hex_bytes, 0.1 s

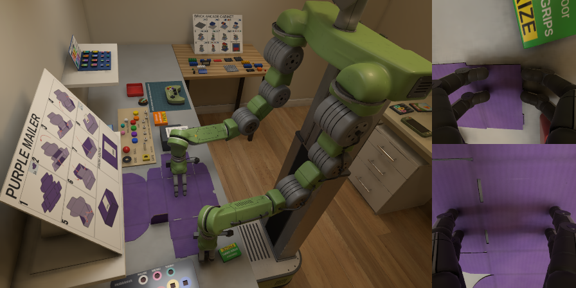R -70 972 784, 0 100 0, 25 0 -97, 126, tips 18 -74 147, 18 73 147, -18 73 147, -18 -74 147. L 59 985 487, -3 99 15, 10 15 -98, 41, tips 19 29 131, 18 -27 130, -18 -27 130, -18 32 131. Base. Camera 1767, 7 68 73, 99 -11 0

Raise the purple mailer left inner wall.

8008008008008008001288008008008008008008008008008008008007E87F67DA7FF78B795B088008008008008008008008008008007F3805800800800
